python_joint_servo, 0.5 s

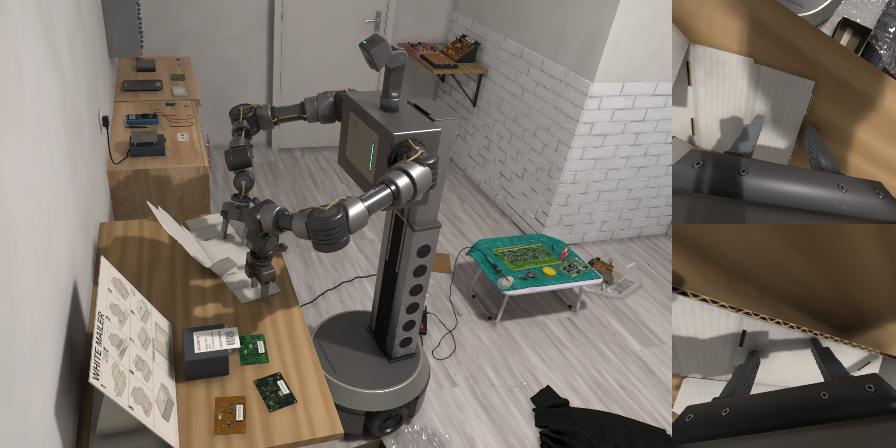R joints 76 27 -95 102 -62 -24 114, 530 -107 17, 25 24 -94, -70 72 0, 70. L joints 83 27 -102 93 -71 -6 -16, 527 186 15, 2 -8 -100, -15 98 -8, 56. Torso joints 744. Base. Camera 928 1504 1139, -37 -76 -53, -92 39 8
right.servo_j([1.329, 0.471, -1.657, 1.787, -1.087, -0.420, 1.997])
right.gripper.move(0.070)
left.servo_j([1.452, 0.473, -1.781, 1.622, -1.233, -0.100, -0.280])
left.gripper.move(0.056)
torso.move(0.744)
base.move(0.000, 0.000, 0.000)

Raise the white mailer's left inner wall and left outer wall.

right.servo_j([1.312, 0.467, -1.666, 1.765, -1.072, -0.419, 1.968])
left.servo_j([1.469, 0.440, -1.764, 1.614, -1.248, -0.079, -0.261])
left.gripper.move(0.055)
torso.move(0.742)
